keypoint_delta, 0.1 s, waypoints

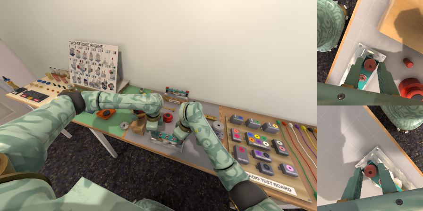R 116 501 254, -1 100 -1, -77 -1 -64, 31. L -26 500 306, 0 100 0, 10 0 99, 30. Base. Head 20 45. Camera 560, 0 71 71, 100 0 0

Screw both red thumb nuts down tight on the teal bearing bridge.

R501500500469499518529500483 L500500500467499493533500510 B500499500 E499500
